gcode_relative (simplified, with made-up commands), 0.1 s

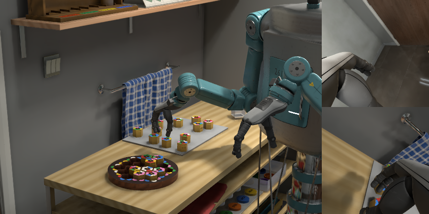R 352 -420 91, 6 2 -100, 26 -97 0, 45, tips 15 17 125, 21 77 126, 4 77 126. L 413 216 258, 0 0 -100, -100 0 0, 96, tips 15 12 123, 21 -106 124, 4 -106 125. Base. Camera 1230 1255 767, -44 -85 -29, -89 46 0

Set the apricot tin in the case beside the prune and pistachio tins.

T1 G91 G1 X-10.6 Y-10.4 Z-5.5 A0.3 B-0.3 C-3.9 S45.6
